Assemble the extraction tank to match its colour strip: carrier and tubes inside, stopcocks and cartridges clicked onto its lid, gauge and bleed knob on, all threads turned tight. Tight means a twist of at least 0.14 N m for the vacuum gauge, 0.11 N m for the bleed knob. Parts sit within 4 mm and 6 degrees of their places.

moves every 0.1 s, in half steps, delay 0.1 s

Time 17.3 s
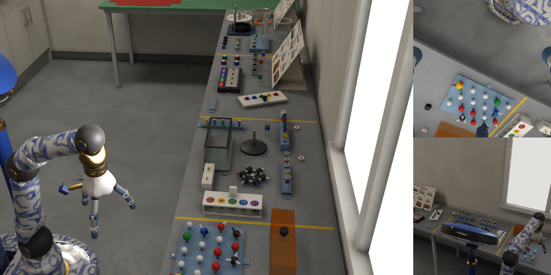C533 R425719487501600500512500599142t500418647i571541647m429541647e362700516

hold
R500498500
R500492500e500492500
R500482500e500482500
R500474500e498474500
R500468500e498466500
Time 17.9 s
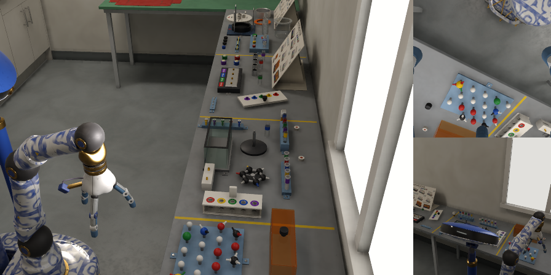C533 R425717487501600500512500599142t500418647i571541647m429541647e362698516

R500462500e500460500
R500454500e502460500
R500448500e506460498
R500452500e502458500
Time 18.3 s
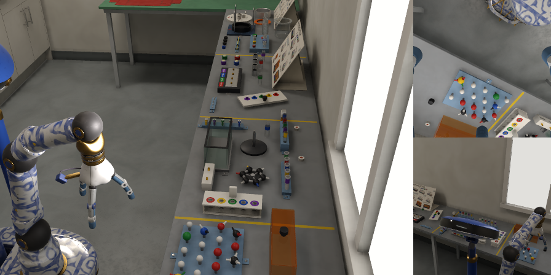C533 R425708487501600500513500599142t500418647i571541647m429541647e362690516

R500456500e500458500
R500454500e500458500
R500456500e500458500
R500458500e500458500
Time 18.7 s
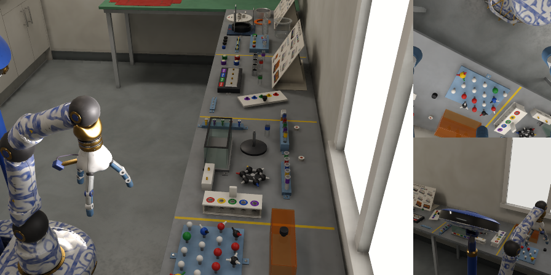C533 R425697487501600499512500599142t500418647i571541647m429541647e363678516

R500458500e500458500
R500456498e500458500
R500454500e500458500
R500454500e500456500
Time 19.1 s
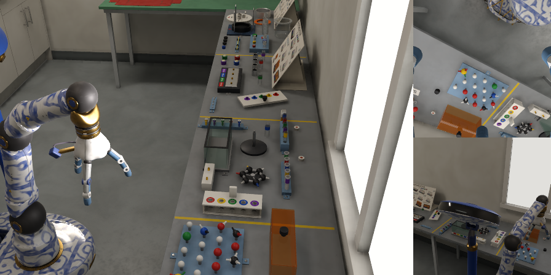C533 R425688487501600500512500599142t500418647i571541647m429541647e363671516

R500456500e500456500
R500456500e500458500
R500454500e500456500
R500454500e500456500
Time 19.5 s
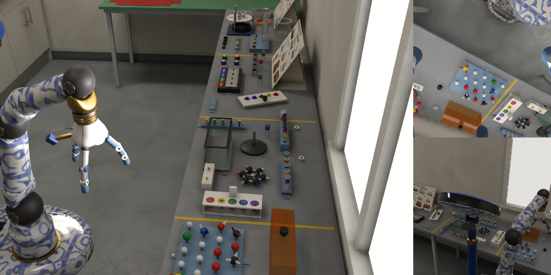C533 R425678487501600500512500599142t500418647i571541647m429541647e363660516

R500456500e500456500
R500454500e500456500
R500456500e500458500
R500454500e500456500
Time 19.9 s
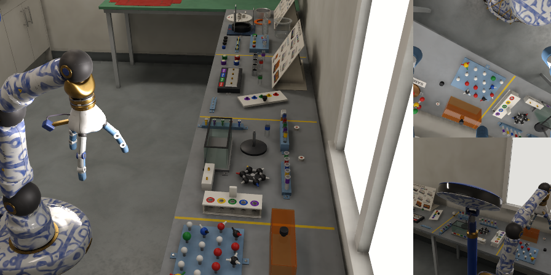C533 R425668487501600500512500599142t500418647i571541647m429541647e363651516

R500454500e500458500
R500456500e500458500
R500456500e500458500
R500456500e500458500
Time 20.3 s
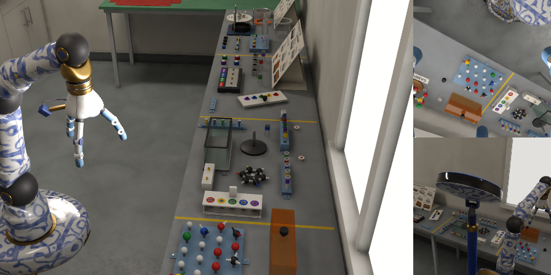C533 R425657487501600500512500599142t500418647i571541647m429541647e363638516

R500456500e500458500
R500458500e500458500
R500464500e496458502
R500474500e494462502
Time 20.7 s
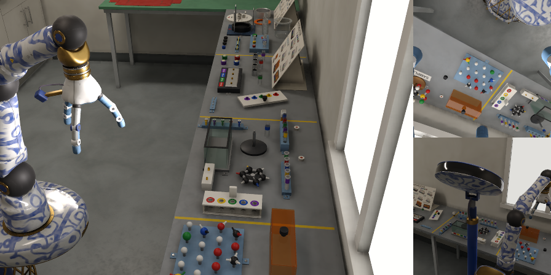C533 R425649487501600500512500599142t500418647i571541647m429541647e363631516

R500480500e496474502
Re500488500
R500496500
hold
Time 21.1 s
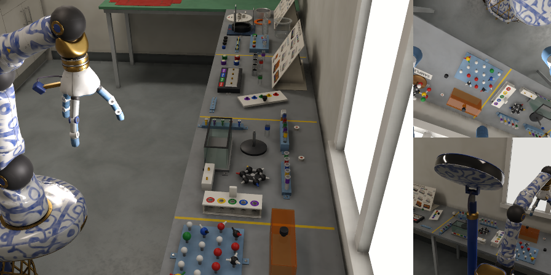C533 R425645487501600500512500599142t500418647i571541647m429541647e362625516

hold
hold
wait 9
B501503500
B503508500
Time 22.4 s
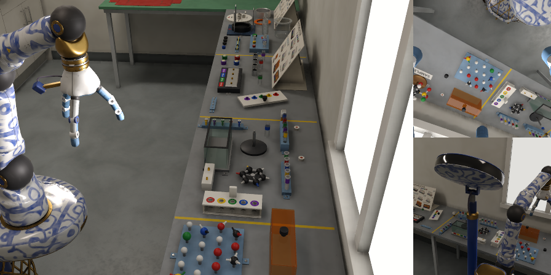C533 R425644487501600500512500599142t500418647i571541647m429541647e362625516

B506514500
B508519500
B510525500
B512531500
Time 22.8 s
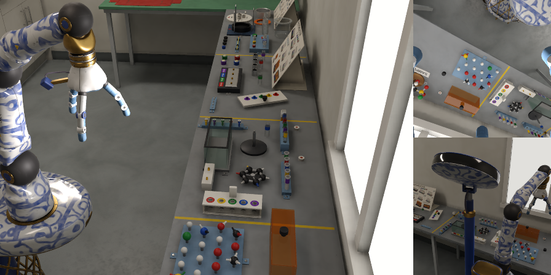C533 R428645493501600500512500599142t500418647i571541647m429541647e365625522

B514536500
B516541500
B519545500
B520549500
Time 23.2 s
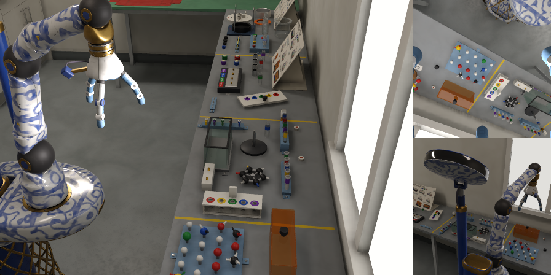C533 R437644509501600500512500599142t500418647i571541647m429541647e373625536

B521553500
B523557500
B524559500
B525562500
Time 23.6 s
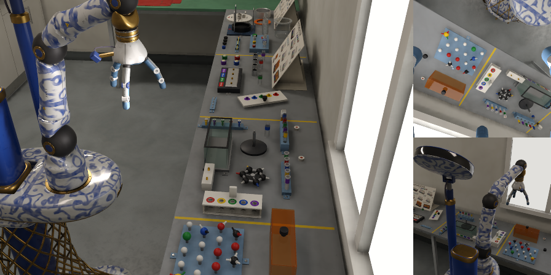C533 R450644532501600500512500599142t500418647i571541647m429541647e385625558

B525563500
B526565500
B526566500
B527567500
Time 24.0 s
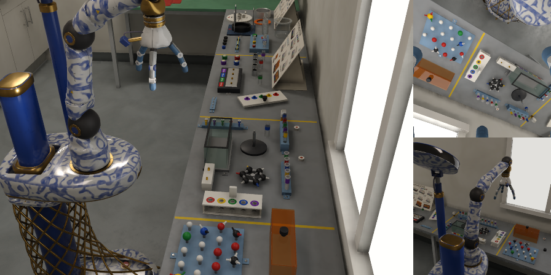C533 R464644559501600500512500599142t500418647i571541647m429541647e400625585

B527566500
B526565500
B526565500
B525563500
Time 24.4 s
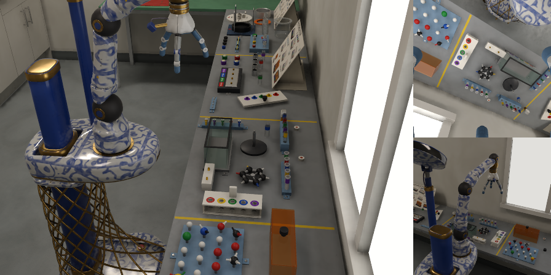C533 R480644586501600500512500599142t500418647i571541647m429541647e415625613

B524560500
B523557500
B522555500
B520551501
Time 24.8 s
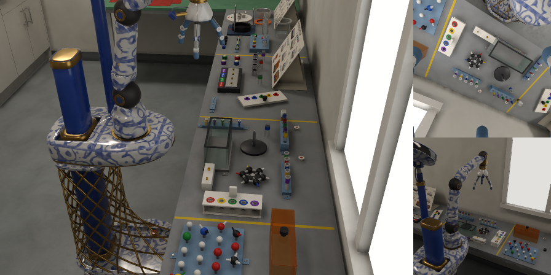C533 R495644614501600500512500599142t500418647i571541647m429541647e432625644

B519547501
B517542500
B515538499
B513532500
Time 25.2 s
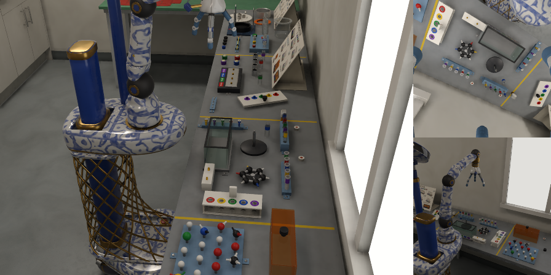C533 R504644631501600500512500599142t500418647i571541647m429541647e440625658

B511527500
B509522500
B506516500
B504510500
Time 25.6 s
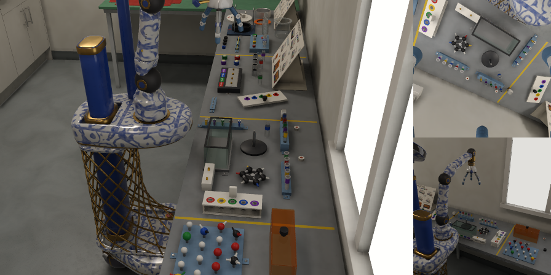C533 R510644642501600499512500599142t500418647i571541647m429541647e447625670

hold
hold
hold
hold
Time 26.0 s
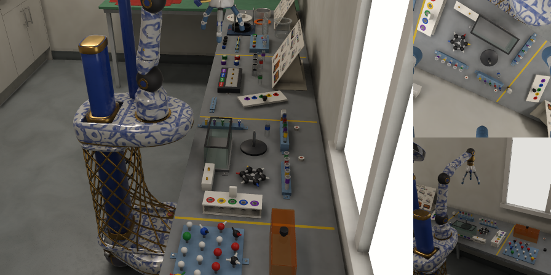C533 R511644643501600500512500599142t500418647i571541647m429541647e448625672

hold
hold
hold
R501520488t500505500i496498500m504498500
R504542472t500510500i491495500m509495500
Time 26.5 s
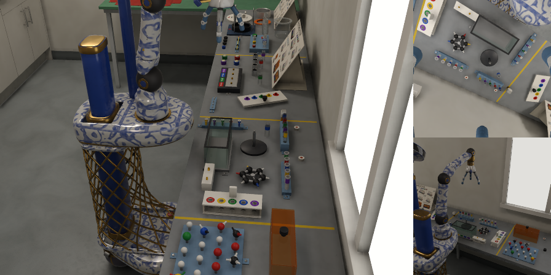C533 R511644643501600500512500599142t500418647i571541647m429541647e448625672

R504566452t500511500i490494500m510494500
R507588439t500510500i491495500m509495500
R509598433t500507500i491495500m509495500
R508602429t500505500i491495500m509495500
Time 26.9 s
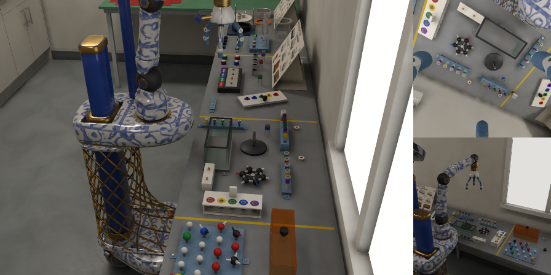C533 R512659633501600500512500599122t500431647i560535647m440535647e446625672

R508604429t500505500i491495500m509495500
R506602429t500506500i491495500m509495500
R508602429t500507500i491495500m509495500
R508604427t500508500i491494500m509494500
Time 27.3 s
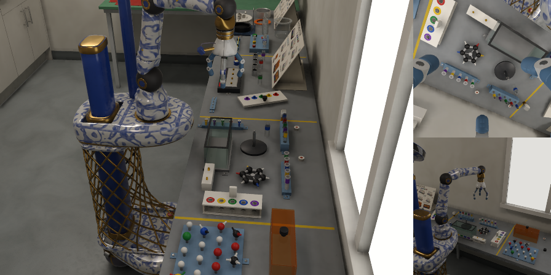C533 R514684616501600500512500599098t500439647i548528647m452528647e452626667

R508604427t500508500i490494500m510494500
R508604429500502500500t500508500i490494500m510494500
R508604429t500508500i489494500m511494500
R508606427498500500500t500509500i489494500m511494500
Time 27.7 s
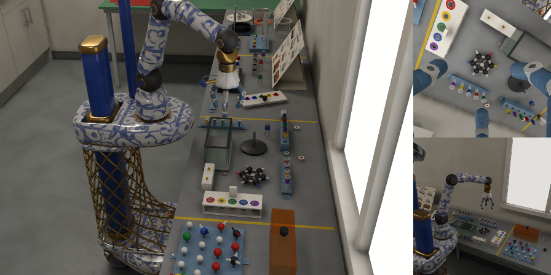C533 R515704602500600501513499599076t500448647i537521647m462522647e460629660

R508604429t500512499i489494499m511494499
R508602431t500512499i490494499m510494499
R508604431t500512500i495497500m505497500
R509608435t500512500i496498500m504498500
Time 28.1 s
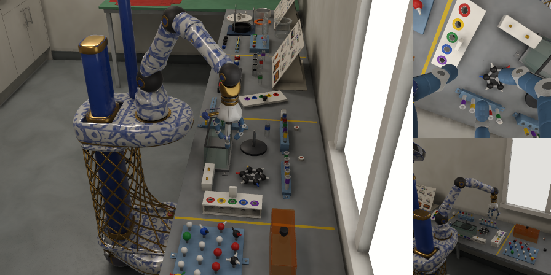C533 R517727586500600501513499599048t500462646i525514647m475514647e470637647

R508608445t500505500i499500500m501500500
R505604457t500509497i485492494m515492494
R504580476t500502500i499499500m501499500
R503554490t500505499i495496498m505496498
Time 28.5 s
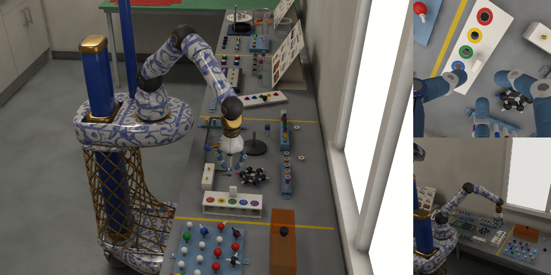C533 R518751574500600501513499599032t500473646i519511646m481511646e479650633

R502526496t500515494i485491491m515491491
Rt500501501i505503502m495503502
hold
Rt500492504
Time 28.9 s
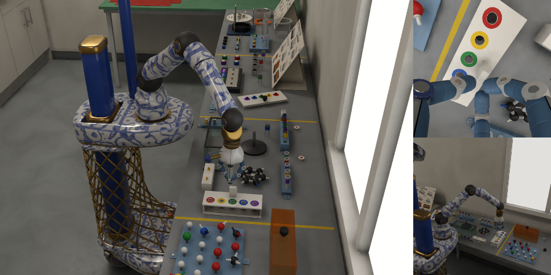C533 R518758573500600500513500599009t500483643i509505641m491505641e480653631

R500502502
R507514507
R513526513
R513534513
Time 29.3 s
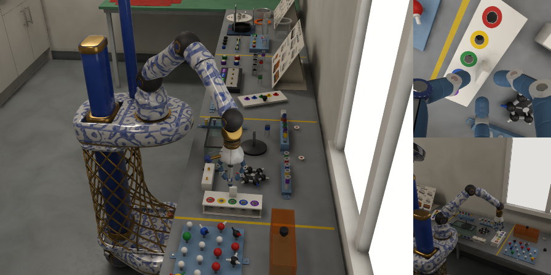C533 R519760573500600500513500599033t500476647i521512647m479512647e481654631

R509536509
R506534505
R502528502
R500516500
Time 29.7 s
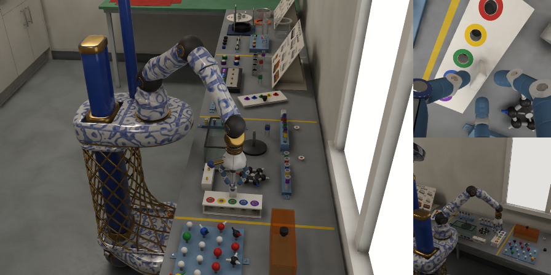C533 R521768575500600500513500599033t500476647i521512647m479512647e484658629

R500504500
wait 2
R500500500t500503500i497498500m503498500
Rt500505500i495497500m505497500
Rt500505500
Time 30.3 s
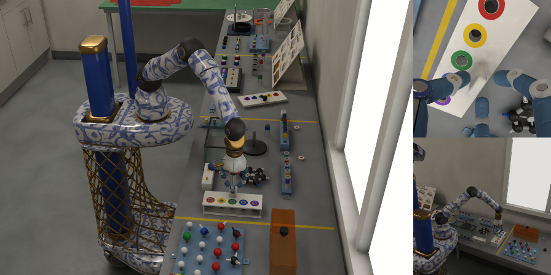C533 R521769575500600500513500599032t500476647i521512647m479512647e484658629

Rt500505500i495497500m505497500
Rt500505500i495497500m505497500
Rt500500499i495497500m505497500
Ri495497499m505497499
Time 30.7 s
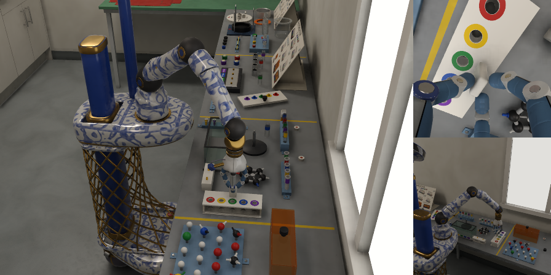C533 R521769575500600500513500599018t500482647i514508647m486508647e484658629

Rt500505498i495497497m505497497
Rt500513496i490494494m510494494
Rt500518492i486491490m514491490
R500494500t500517492i486489490m514489490
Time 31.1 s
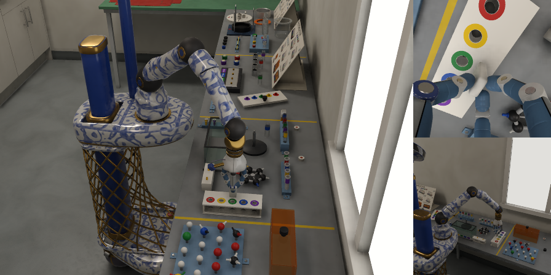C533 R521770575500600500513500599011t500483646i510507646m490507646e484658629

R500476500t500516492i489488492m511488492
R500452502500502500500i491488493m509488493
R503422512500510500500i488490491m512490491
R508402527500518502500e490454549
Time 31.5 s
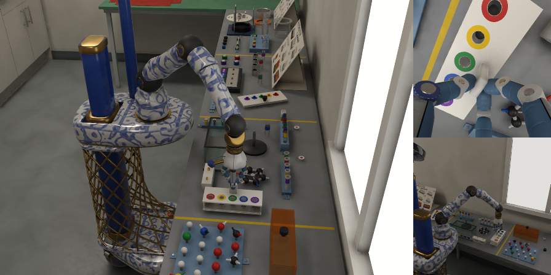C533 R521762576500600500515500599007t500484647i506506644m494506644e482653632

R514402549500536502500
R522414570500554502500
R525428590500564504500
R528440602500570504500
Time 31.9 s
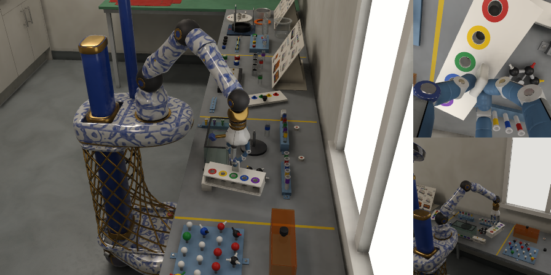C533 R524744586500600500539500592007t500484647i506507644m494507644e480645643

R533452612498574504500
R533462614498574504500
R534468618498574504500
R534474620498572504500
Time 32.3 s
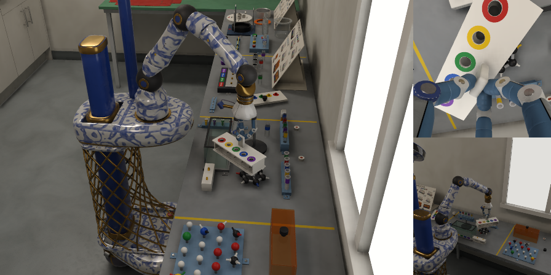C533 R532732612497600500585503552007t500484647i506507644m494507644e478636663

R534482620498572504500
R534486618498570504500
R531498612498556502500
R528510602500540502500
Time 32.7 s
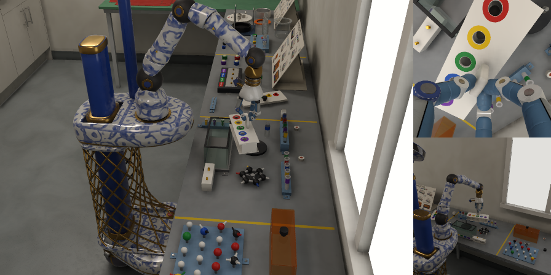C533 R539729635495600500600505508007t500484647i506507644m494507644e477634672

R519524567500524502500
R511532531e518510519
R503520510
R500506502
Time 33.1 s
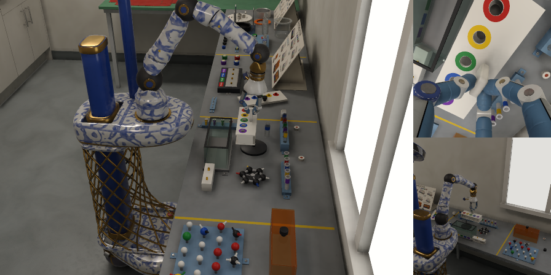C533 R544734651494600500599506487007t500484647i506507644m494507644e480636678

hold
hold
R478490506
R451482512
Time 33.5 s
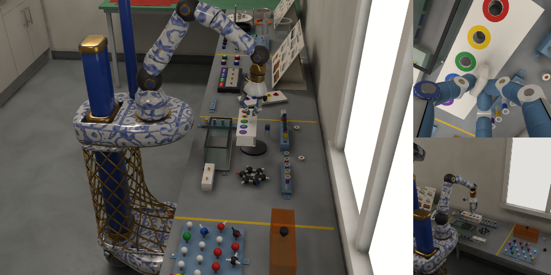C533 R544735651494600501599506488007t500484647i506507644m494507644e480636679

R421474520500500502500
R402474526500500504500
R400492528
R410514523500498506500
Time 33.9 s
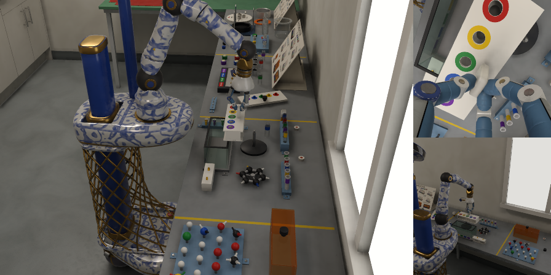C533 R528730656493600501599507488007t500484647i506507644m494507644e465629679

R443532515
R478536506
R494524502
hold
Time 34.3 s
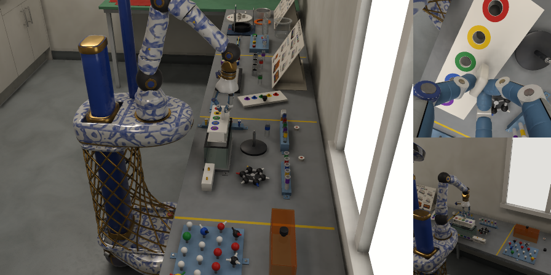C533 R515736659491600501599509488007t500484647i506507644m494507644e457627678

hold
hold
R502502498
R502504498
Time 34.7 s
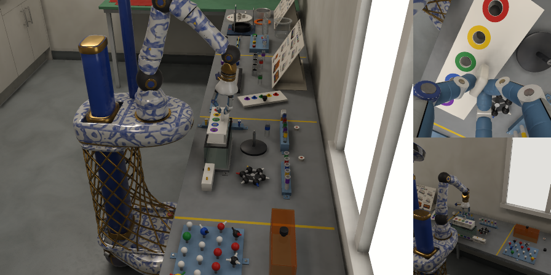C533 R515737659491600501599509488007t500484647i506507644m494507644e458627678

R500506500
R498508500
R500512500
R500514500
